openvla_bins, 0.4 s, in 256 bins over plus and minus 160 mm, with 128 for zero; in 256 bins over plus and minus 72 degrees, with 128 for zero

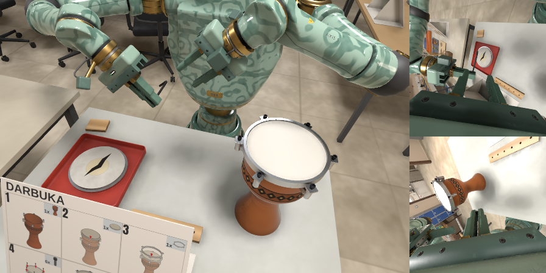R -120 -86 602, 65 64 43, -71 29 64, 5. L -33 -142 579, -72 34 60, 65 63 43, 40. Base. Camera 732, 5 -69 -72

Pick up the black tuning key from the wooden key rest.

149 129 97 125 126 126 1 128 128 128 128 128 128 92 128 128 128
